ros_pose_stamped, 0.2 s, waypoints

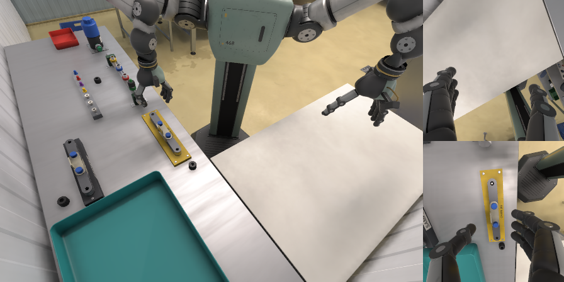R 383 -318 194, -1 0 -100, -64 77 0, 64, tips 0 -42 145, 23 40 147, 0 40 147, -23 40 147. L 477 336 315, 0 0 -100, 0 -100 0, 126, tips 0 76 145, 23 -74 147, 0 -74 147, -23 -74 147. Base. Camera 984 -79 765, -60 -1 -80, -9 99 6
right_pose: {position: {x: 0.3826, y: -0.3181, z: 0.1938}, orientation: {x: 0.337, y: -0.941, z: 0.001, w: 0.004}}
right_gripper: {position: 0.0645}
right_thumb: {thumb_x: 0.0000, thumb_y: -0.0417, thumb_z: 0.1451}
right_index: {index_x: 0.0230, index_y: 0.0403, index_z: 0.1468}
right_middle: {middle_x: 0.0000, middle_y: 0.0405, middle_z: 0.1467}
right_ring: {ring_x: -0.0230, ring_y: 0.0398, ring_z: 0.1466}
left_pose: {position: {x: 0.4773, y: 0.3359, z: 0.3154}, orientation: {x: 1.000, y: 0.000, z: -0.001, w: 0.000}}
left_gripper: {position: 0.1261}
left_thumb: {thumb_x: 0.0000, thumb_y: 0.0757, thumb_z: 0.1449}
left_index: {index_x: 0.0230, index_y: -0.0741, index_z: 0.1465}
left_middle: {middle_x: 0.0000, middle_y: -0.0741, middle_z: 0.1465}
left_ring: {ring_x: -0.0230, ring_y: -0.0741, ring_z: 0.1465}
base: {forward: 0.0000, left: 0.0000, turn_left: 0.000}

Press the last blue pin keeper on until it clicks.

finished: true
